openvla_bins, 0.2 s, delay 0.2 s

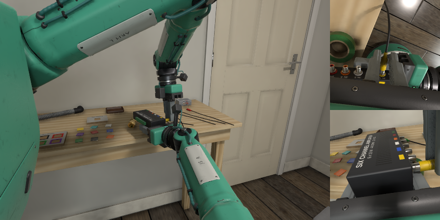R -54 58 722, -56 -19 81, 83 -16 54, 60. L 19 28 719, 8 98 17, 56 10 -82, 15. Camera 324, 0 -95 -31

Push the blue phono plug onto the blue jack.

128 128 128 128 128 128 115 128 110 142 131 148 134 41
